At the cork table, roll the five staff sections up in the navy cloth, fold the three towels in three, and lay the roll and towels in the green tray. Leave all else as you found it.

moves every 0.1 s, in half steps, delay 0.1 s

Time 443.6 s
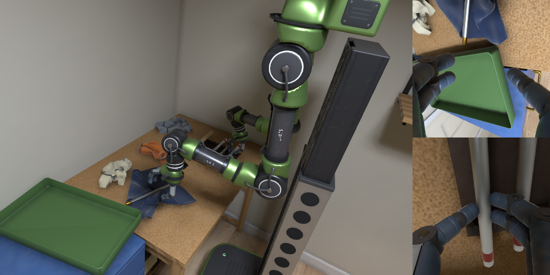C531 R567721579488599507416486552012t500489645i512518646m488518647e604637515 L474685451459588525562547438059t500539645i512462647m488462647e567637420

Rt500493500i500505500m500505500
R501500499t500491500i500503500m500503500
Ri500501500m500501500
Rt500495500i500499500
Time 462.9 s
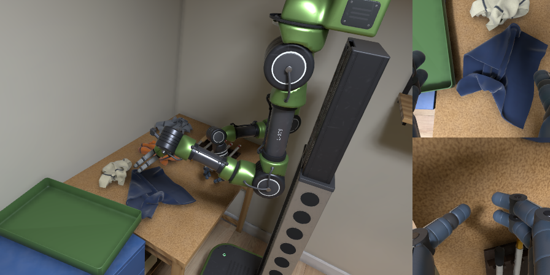C531 R532711503481597511417478550025t500479645i512521647m488521647e609637529 L463667471449581530554503584124t500571646i512430646m488430647e565637422

R494502494499504499500i500503500 L499518496493512499500t500489500i500512500m500511500
R491502489499506499500 L497526494487518499500t500489500i500512500m500511500
R489504486499506499500 L496534493484522499500t500489500i500512500m500512500
R487504485500508497500 L496538493480526497500t500489500i500512500m500512500
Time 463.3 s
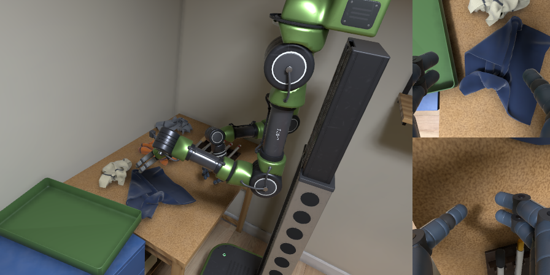C531 R530711502482598511418478553031t500475645i512524647m488524647e608637529 L462671471452583529560506580094t500557646i512447647m488445647e562637422

R484504485497508497500 L497542492480528497500t500489500i500512500m500511500
R483504483497510497500 L496542493477528497500t500489500i500512500m500512500
R484506485497508497500 L499544493477528497500t500489500i500512500m500512500
R484504485499508499500 L497542494477530497500t500488500i500512500m500512500
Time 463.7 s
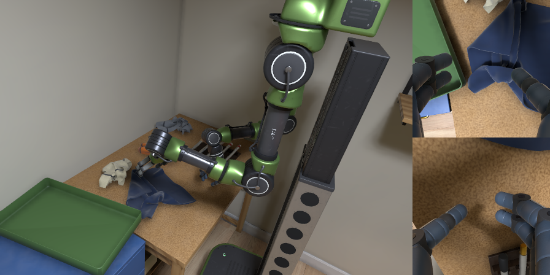C531 R527712500484598511420481557031t500475645i512524647m488524647e604637528 L461678469458587527572515568065t500543646i512461647m488460647e557638423

R484504485499508499500 L500540494479530496500t500488500i500512500m500512500
R486504486497510497500 L499538496479530496500t500488500i500506500m500511500
R486506486497510497500 L499538496480530497500t500494500i500505500m500505500
R486506486497510497500 L497536497482530496500i500501500
